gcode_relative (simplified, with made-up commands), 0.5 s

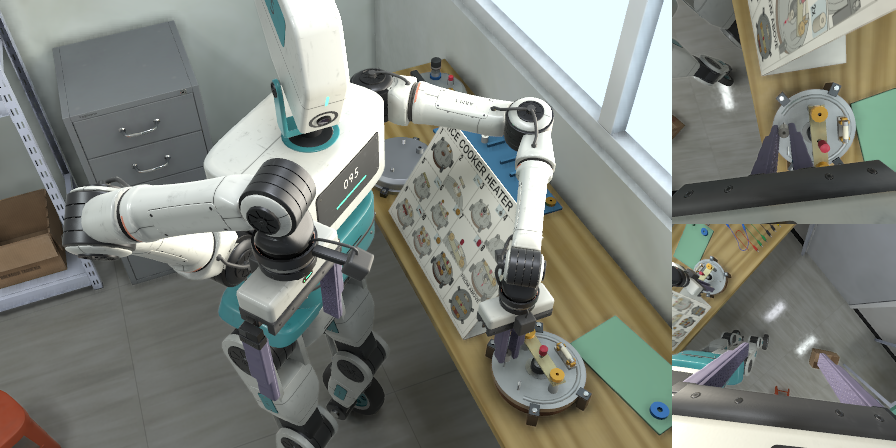R 326 -390 550, 0 0 -100, 0 -100 0, 128. L 466 36 87, 0 0 -100, 61 79 0, 18. Base. Camera 674 -769 1299, -41 56 -72, 84 54 -6

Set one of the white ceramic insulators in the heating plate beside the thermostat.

T2 G91 G1 X-0.3 Y0.0 Z-7.6 A0.0 B0.0 C0.0 S13.8
